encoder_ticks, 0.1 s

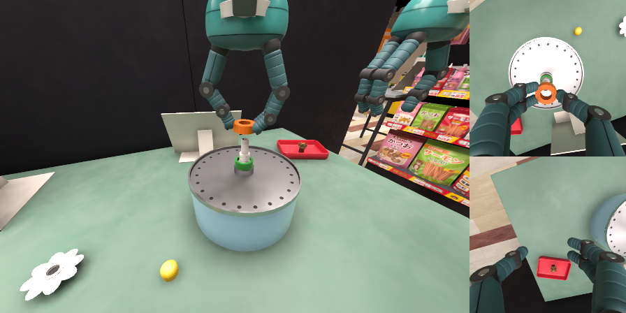R joints 72 87 -49 115 96 -92 -43, 417 -331 195, 0 0 -100, 0 100 0, 62, tips 0 -40 146, 12 39 147, -12 39 147. L joints 108 26 -76 91 -84 88 160, 416 -71 182, 0 0 -100, 30 95 0, 24, tips 0 20 145, 12 -21 146, -12 -22 147. Torso joints 460. Base. Head -11 30. Camera 196 -17 251, 85 -16 -50, -19 -98 0
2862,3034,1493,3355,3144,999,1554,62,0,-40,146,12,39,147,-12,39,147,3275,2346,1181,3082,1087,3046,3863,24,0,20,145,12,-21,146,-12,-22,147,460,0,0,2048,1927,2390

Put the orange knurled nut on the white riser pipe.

2862,3035,1494,3356,3144,999,1554,63,0,-40,146,12,39,147,-12,40,147,3269,2344,1179,3078,1083,3037,3898,10,0,4,138,12,-8,142,-12,-9,142,460,0,0,2048,1928,2389
